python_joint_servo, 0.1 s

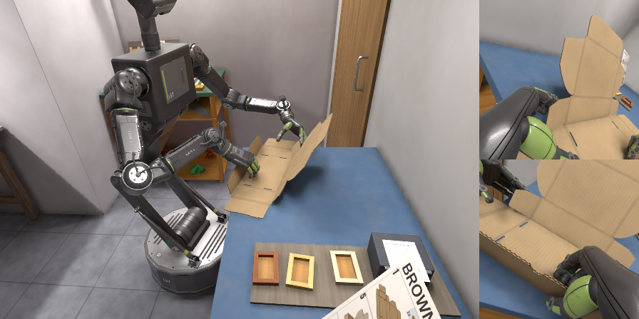R joints 33 39 -64 121 16 -65 69, 410 -52 19, 2 27 -96, 98 16 7, 28, tips 16 25 125, 21 69 125, 4 67 125, -12 66 121, -27 66 109. L joints 18 31 -14 77 101 -55 -1, 518 166 52, -12 -91 -39, -99 13 0, 88, tips 16 1 125, 21 -107 124, 4 -98 125, -13 -97 121, -28 -99 105. Torso joints 426. Base. Camera 801 -939 694, -36 76 -54, 92 39 -6
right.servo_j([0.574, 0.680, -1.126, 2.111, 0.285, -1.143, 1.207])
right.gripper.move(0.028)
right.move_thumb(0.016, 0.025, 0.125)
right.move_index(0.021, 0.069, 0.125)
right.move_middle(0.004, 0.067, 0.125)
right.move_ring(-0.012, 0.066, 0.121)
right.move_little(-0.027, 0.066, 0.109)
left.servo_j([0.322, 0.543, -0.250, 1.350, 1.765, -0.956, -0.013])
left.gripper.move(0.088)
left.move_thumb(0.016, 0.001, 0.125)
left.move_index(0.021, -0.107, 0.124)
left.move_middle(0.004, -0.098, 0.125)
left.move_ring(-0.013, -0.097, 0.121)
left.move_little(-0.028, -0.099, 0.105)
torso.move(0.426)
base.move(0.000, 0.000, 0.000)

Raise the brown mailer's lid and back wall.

right.servo_j([0.561, 0.681, -1.130, 2.090, 0.302, -1.125, 1.211])
right.gripper.move(0.025)
right.move_thumb(0.015, 0.029, 0.124)
right.move_middle(0.004, 0.068, 0.125)
right.move_ring(-0.012, 0.063, 0.121)
left.servo_j([0.346, 0.560, -0.247, 1.329, 1.849, -1.091, -0.063])
left.gripper.move(0.074)
left.move_thumb(0.015, -0.009, 0.124)
left.move_index(0.021, -0.106, 0.125)
left.move_middle(0.004, -0.086, 0.125)
left.move_ring(-0.013, -0.084, 0.121)
left.move_little(-0.027, -0.089, 0.109)
